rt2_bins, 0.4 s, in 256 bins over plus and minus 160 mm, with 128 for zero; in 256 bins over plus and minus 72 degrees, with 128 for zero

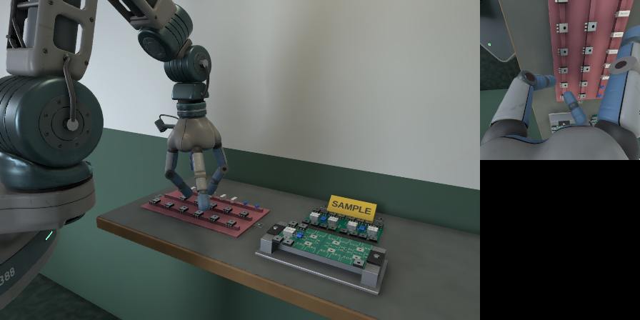R 412 268 84, 7 1 -100, 99 15 8, 26, tips 0 -22 157, 124 0 138, 0 23 157, -124 0 138. Base. Camera 455 -417 341, 6 96 -27, 100 -6 3

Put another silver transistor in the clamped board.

0 72 173 126 128 128 184 214 128 128 128 128 128 128 128 128 128 128 128 128 128 128 128
